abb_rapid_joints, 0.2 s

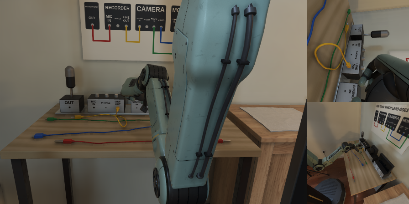R joints 59 8 116 12 -61 -68, 409 -516 893, 1 -77 -64, 99 -9 12, 15, tips 22 32 129, 23 80 130, 8 52 90, -13 48 80. Torso joints 565. Base. Camera 60 289 1163, 32 -90 -30, -94 -34 3
MoveAbsJ [59.4,7.7,116.3,12.1,-61.0,-68.4], vmax, fine, tool0;
g_MoveTo 14.7;
Set_thumb [22.4,32.3,128.7];
Set_index [23.0,80.3,130.2];
Set_middle [8.2,52.0,89.7];
Set_ring [-13.4,48.5,79.5];
Set_torso [564.7];
Set_base [0.0,0.0,0.0];

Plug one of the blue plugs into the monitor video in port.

MoveAbsJ [60.6,4.8,119.8,0.6,-60.8,-58.6], vmax, fine, tool0;
g_MoveTo 15.1;
Set_thumb [22.5,32.0,128.8];
Set_index [22.7,80.2,130.1];
Set_middle [8.2,52.1,89.8];
Set_ring [-13.5,48.2,78.8];
